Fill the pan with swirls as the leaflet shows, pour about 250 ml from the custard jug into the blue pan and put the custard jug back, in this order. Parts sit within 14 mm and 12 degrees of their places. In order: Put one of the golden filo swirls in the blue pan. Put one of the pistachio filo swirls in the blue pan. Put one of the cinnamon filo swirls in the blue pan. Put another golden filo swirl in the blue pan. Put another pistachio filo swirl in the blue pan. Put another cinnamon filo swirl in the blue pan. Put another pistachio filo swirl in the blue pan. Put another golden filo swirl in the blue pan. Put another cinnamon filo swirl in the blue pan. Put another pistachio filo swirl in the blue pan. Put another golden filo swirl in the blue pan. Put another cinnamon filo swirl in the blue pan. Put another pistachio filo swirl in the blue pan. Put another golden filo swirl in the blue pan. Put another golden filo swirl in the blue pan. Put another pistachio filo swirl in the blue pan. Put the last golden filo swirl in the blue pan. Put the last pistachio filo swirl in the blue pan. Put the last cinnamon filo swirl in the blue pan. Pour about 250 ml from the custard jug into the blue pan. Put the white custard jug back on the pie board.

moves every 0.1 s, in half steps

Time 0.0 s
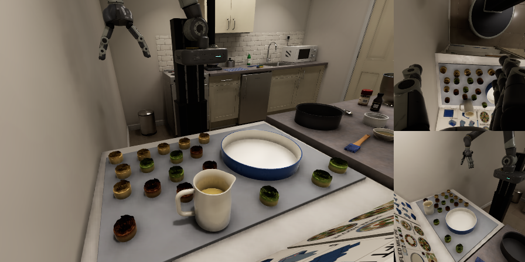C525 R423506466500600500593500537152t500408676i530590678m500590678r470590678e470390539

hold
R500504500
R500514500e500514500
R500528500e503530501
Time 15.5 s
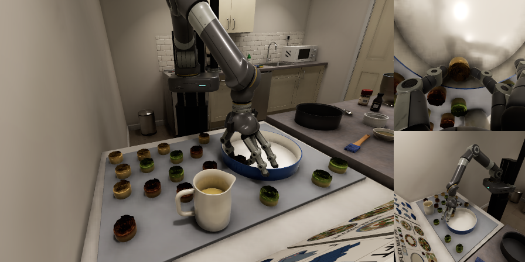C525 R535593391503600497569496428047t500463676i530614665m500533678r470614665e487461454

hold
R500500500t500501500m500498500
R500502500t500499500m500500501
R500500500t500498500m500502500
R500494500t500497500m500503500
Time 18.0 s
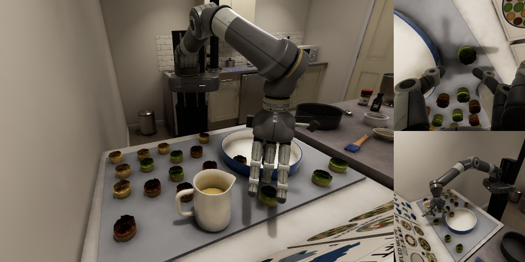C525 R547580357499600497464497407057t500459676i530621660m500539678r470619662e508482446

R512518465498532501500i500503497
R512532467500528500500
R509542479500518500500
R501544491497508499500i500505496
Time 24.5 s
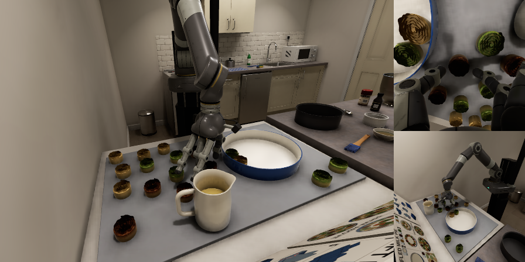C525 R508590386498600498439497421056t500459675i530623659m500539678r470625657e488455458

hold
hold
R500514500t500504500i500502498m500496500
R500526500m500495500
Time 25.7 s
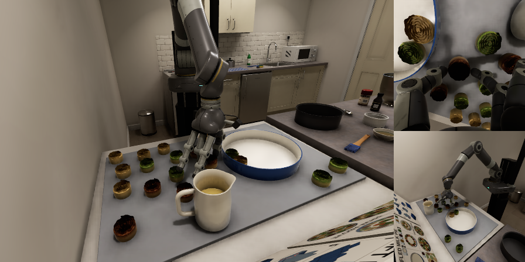C525 R509585387498600497439496421049t500462676i530617663m500534678r470617664e488452461

R536440552
R553468571i500498501r500503498
R559488580i500496503m500496499
R559496582e520470537
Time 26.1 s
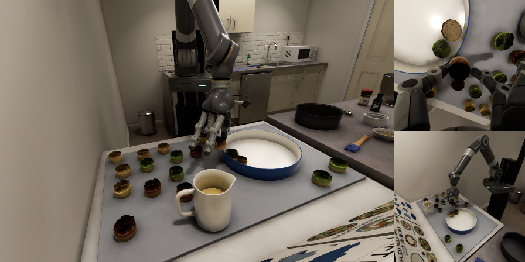C525 R519576401498600496439496421048t500463676i530616664m500534678r470617664e492441472

R558502582
R553506578
R543514558i500498501
R528520536
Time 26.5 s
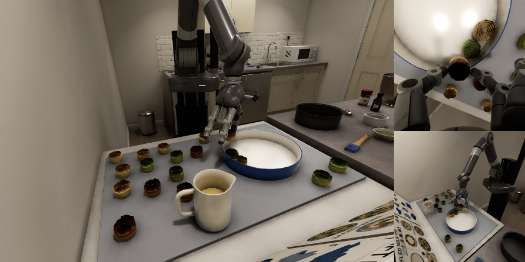C525 R530577417498600496439496421047t500463676i530614666m500534678r470618663e497437479

R511514515
R500504504
hold
R500500500
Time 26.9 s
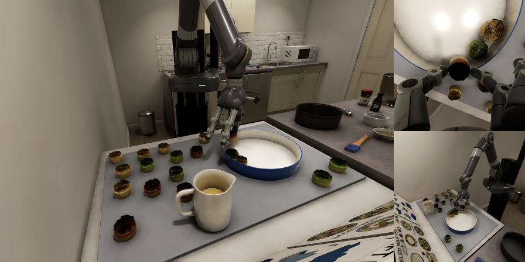C525 R532579419498600497439496421047t500463676i530612666m500533677r470618663e498437478

R502504499
R502518499
R499532498
R499542498
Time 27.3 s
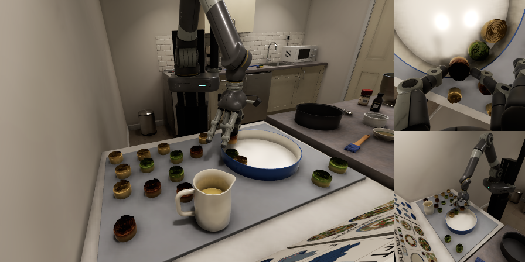C525 R532583419498600497439496421047t500463676i530612666m500533677r470618663e499439476

R500544500
R501536502
R500524500
R500512500
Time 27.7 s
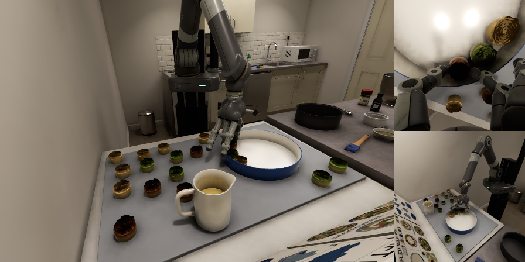C525 R532591419498600497439497421047t500463676i530612666m500533677r470618663e501443471

hold
hold
R498500501m500498500
R498502501t500501500m500499500
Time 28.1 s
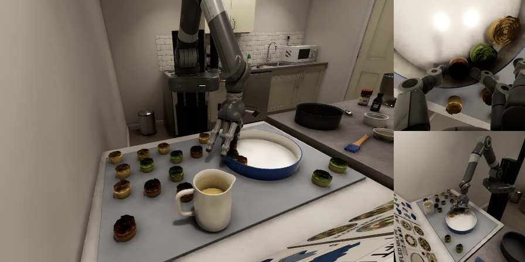C525 R532592419498600497439496421047t500463676i530612666m500533678r470618663e501443471

R500500500t500499500m500501500
R500494500t500497500m500502500
R500474500t500496500m500504500
R495456504500502500500t500496500
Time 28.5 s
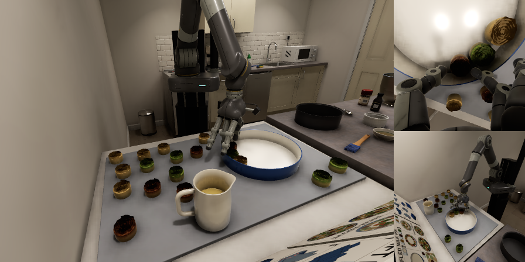C525 R532588419498600497439496421052t500461676i530612666m500536678r470618663e501442473

R476450521500514500500i500505496m500503500r500503497
R456456540502526499500i500509494m500502500r500505496
R442472550502532499500i500509493r500505495
R438492554500534500500i500506495r500504496
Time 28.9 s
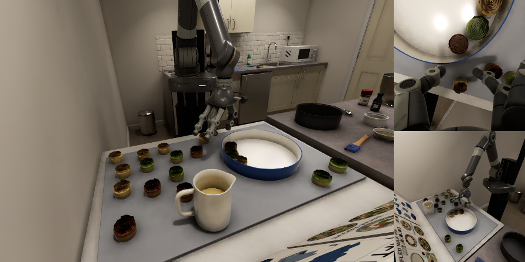C525 R522580428498600497424497435056t500459676i530621661m500538678r470622659e496434483

R437500556500534500500i500503497
R438502555503534501500m500501500r500502498
R440516555503534501500
R446534548500530500500i500505496
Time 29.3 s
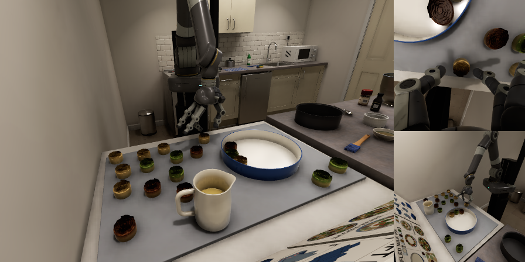C525 R508583440497600498410497457057t500459676i530621660m500539678r470624657e493429490

R466544529500518500500
R487544510501506502500
R498528501
hold
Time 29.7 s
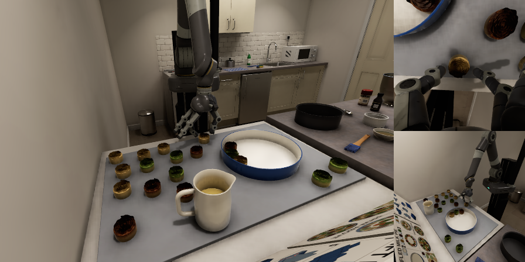C525 R505590443497600499408497462057t500459676i530625657m500539678r470624657e494432485

hold
R500500500500500500500
R502504499t500504500m500496500
R500516500t500505500
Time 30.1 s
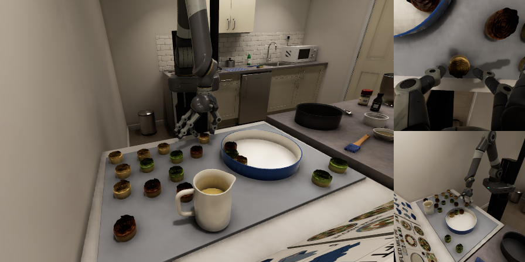C525 R505590443497600499408497462056t500459676i530625657m500539678r470624657e494432485

R498526501t500505500m500496500
R498518501t500505500m500496500
Rt500501500m500499500
R498498501t500502499i500497502m500496499r500498502
